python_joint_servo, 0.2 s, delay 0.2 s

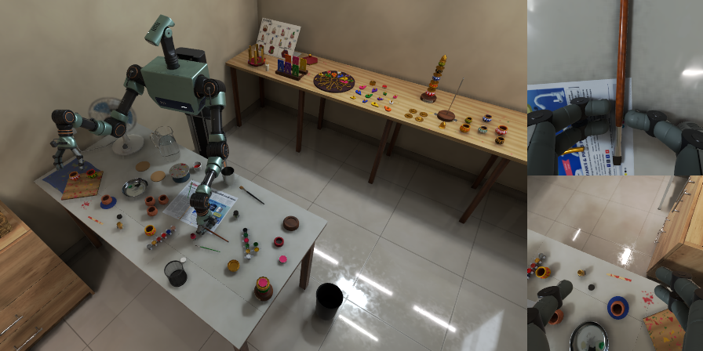R joints 48 10 93 19 -108 85, 674 -258 351, 53 16 -83, 21 -98 -5, 97, tips 0 -59 145, 12 55 146, -12 55 146. L joints 33 15 55 12 -88 158, 578 371 -1, 0 0 -100, 97 -24 0, 14, tips 0 19 129, 12 -12 130, -12 -13 130. Torso joints 725. Base. Camera 1333 1025 1377, -64 -27 -72, -36 93 -3
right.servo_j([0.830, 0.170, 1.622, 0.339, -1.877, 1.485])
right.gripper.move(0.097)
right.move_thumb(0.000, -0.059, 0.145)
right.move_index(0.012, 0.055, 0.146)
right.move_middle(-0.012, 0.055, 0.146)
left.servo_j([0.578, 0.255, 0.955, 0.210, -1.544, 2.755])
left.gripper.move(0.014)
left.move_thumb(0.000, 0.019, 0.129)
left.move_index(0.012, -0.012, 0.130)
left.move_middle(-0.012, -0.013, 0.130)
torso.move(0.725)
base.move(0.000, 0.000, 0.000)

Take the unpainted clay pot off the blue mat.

right.servo_j([0.702, 0.101, 1.579, 0.187, -1.882, 1.504])
right.gripper.move(0.074)
right.move_thumb(0.000, -0.048, 0.146)
right.move_index(0.012, 0.043, 0.147)
right.move_middle(-0.012, 0.043, 0.147)
left.servo_j([0.577, 0.253, 0.954, 0.208, -1.544, 2.757])
left.gripper.move(0.012)
left.move_thumb(0.000, 0.019, 0.130)
left.move_index(0.012, -0.005, 0.131)
left.move_middle(-0.012, -0.015, 0.130)
